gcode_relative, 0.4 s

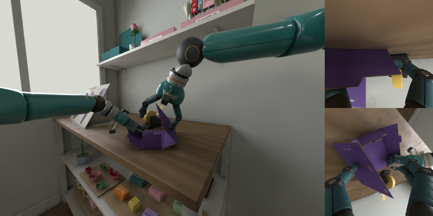R 572 -32 96, 44 34 -83, 15 88 44, 96, tips 0 -58 145, 12 56 147, -12 56 147. L 732 40 16, 32 -75 -58, 93 35 7, 44, tips 0 31 129, 12 -30 130, -12 -30 131. Base. Camera 185 -9 176, 99 -10 -10, -10 -99 0

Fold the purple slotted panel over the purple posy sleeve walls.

T1 G91 G1 X5.2 Y29.7 Z2.7 A0.0 B0.0 C0.0 S94.3
T2 G91 G1 X0.0 Y0.0 Z0.0 A0.0 B0.0 C0.0 S51.2
